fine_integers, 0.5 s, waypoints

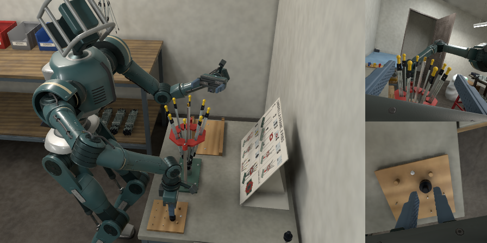R 489 -267 70, 0 -1 -100, 18 -98 1, 26. L 501 160 359, -14 -96 23, -99 15 1, 100. Base. Camera 828 -1162 1149, -25 78 -58, 95 30 -2
48894,-26689,7048,31177,2792,-91,2553,50107,16045,35915,9490,-10899,11810,9967,0,0,0

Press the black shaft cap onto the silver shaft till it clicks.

48817,-26617,5676,31181,2779,-38,2553,50091,16054,35921,9486,-10895,11810,9967,-6,5,1
